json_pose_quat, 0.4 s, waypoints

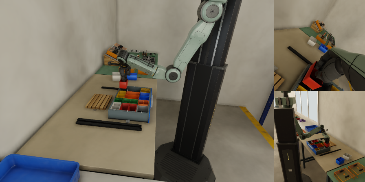R 205 -507 138, -7 -2 -100, -85 -51 7, 0, tips 19 47 148, 31 64 150, 8 64 150, -13 51 67. Base. Camera 1176 304 653, -74 -52 -43, -59 81 4
{"arm": {"position": [0.205, -0.507, 0.138], "rotation": [0.028, 0.870, -0.492, -0.026], "gripper": 0.000, "thumb": [0.019, 0.047, 0.148], "index": [0.031, 0.064, 0.150], "middle": [0.008, 0.064, 0.150], "ring": [-0.013, 0.051, 0.067]}, "base": [0.000, 0.000, 0.000]}

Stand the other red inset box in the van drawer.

{"arm": {"position": [0.205, -0.506, 0.117], "rotation": [0.024, 0.870, -0.492, -0.029], "thumb": [0.021, 0.062, 0.143], "index": [0.030, 0.058, 0.148], "middle": [0.007, 0.057, 0.146], "ring": [-0.013, 0.051, 0.068]}}
